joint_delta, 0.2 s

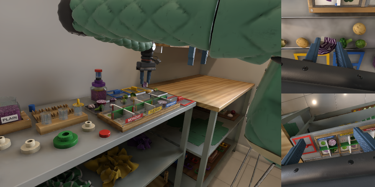R joints 98 38 -79 144 -74 95 -72, 411 -62 1109, 0 0 -100, 0 100 0, 110. L joints 94 15 -100 94 93 -81 65, 750 -129 947, 0 0 -100, 23 97 0, 35. Torso joints 657. Base. Camera 112 603 1164, 65 -71 -29, -72 -69 6

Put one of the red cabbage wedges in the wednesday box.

L500504505516503496416498 B500500500
